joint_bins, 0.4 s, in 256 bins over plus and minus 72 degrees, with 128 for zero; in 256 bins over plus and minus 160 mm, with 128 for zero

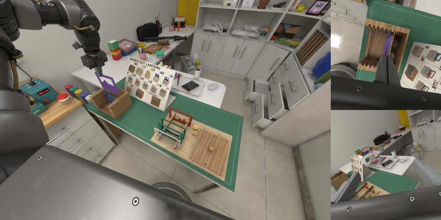R joints -39 57 65 132 -38 16 -88, 413 -438 383, 83 56 -7, 54 -83 -15, 110. L joints 132 43 -147 79 -75 18 14, 553 566 295, 5 26 -96, 98 -19 0, 1. Torso joints 705. Base. Head 18 49. Camera 124 24 644, 62 20 -76, 31 -95 0

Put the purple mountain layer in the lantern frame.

128 128 128 128 128 128 128 255 121 132 132 119 128 124 119 0 128 128 128 128 128 128
